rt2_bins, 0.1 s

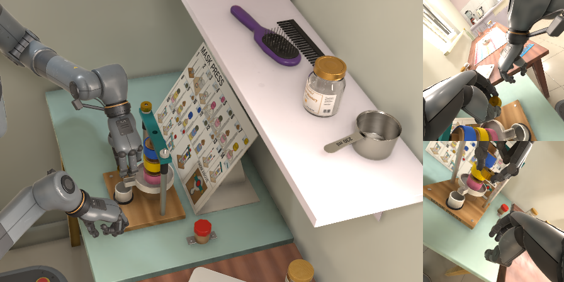R 310 -188 81, 0 0 -100, 100 0 0, 29, tips 16 24 123, 26 70 125, 6 69 124, -13 40 67. L 381 -79 178, 0 0 -100, -17 98 0, 18, tips 16 -30 123, 25 -65 124, 6 -64 123, -13 -41 59. Base. Camera 139 -1202 1350, 29 67 -68, 94 -32 8

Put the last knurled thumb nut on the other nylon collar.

0 128 128 128 128 128 128 179 128 128 128 128 128 128 128 128 128 128 128 128 136 123 145 128 128 128 245 128 128 128 128 128 128 128 128 128 128 127 127 128 128 128
